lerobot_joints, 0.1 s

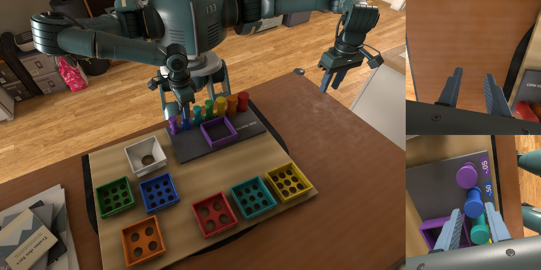R joints 116 31 -113 125 -76 71 -15, 333 -90 118, 0 0 -100, -98 -21 0, 35. L joints 110 70 -96 103 -81 101 -141, 424 369 196, 1 1 -100, 10 -100 -1, 33. Torso joints 336. Base. Camera 913 -119 683, -63 9 -77, 21 98 -5
{"right_j1.pos": 116.5, "right_j2.pos": 31.1, "right_j3.pos": -113.0, "right_j4.pos": 125.3, "right_j5.pos": -75.7, "right_j6.pos": 70.5, "right_j7.pos": -15.1, "right_grip.pos": 32, "left_j1.pos": 109.6, "left_j2.pos": 70.3, "left_j3.pos": -95.8, "left_j4.pos": 103.3, "left_j5.pos": -81.1, "left_j6.pos": 100.7, "left_j7.pos": -141.0, "left_grip.pos": 30, "t1.pos": 335.9, "forward.pos": 0.0, "left.pos": 0.0, "turn_left.pos": 0.0}

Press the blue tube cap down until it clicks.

{"right_j1.pos": 116.4, "right_j2.pos": 30.9, "right_j3.pos": -113.0, "right_j4.pos": 125.4, "right_j5.pos": -75.8, "right_j6.pos": 70.3, "right_j7.pos": -14.8, "right_grip.pos": 32, "left_j1.pos": 109.6, "left_j2.pos": 70.3, "left_j3.pos": -95.8, "left_j4.pos": 103.3, "left_j5.pos": -81.1, "left_j6.pos": 100.7, "left_j7.pos": -141.0, "left_grip.pos": 30, "t1.pos": 335.9, "forward.pos": -0.1, "left.pos": -0.1, "turn_left.pos": 0.0}
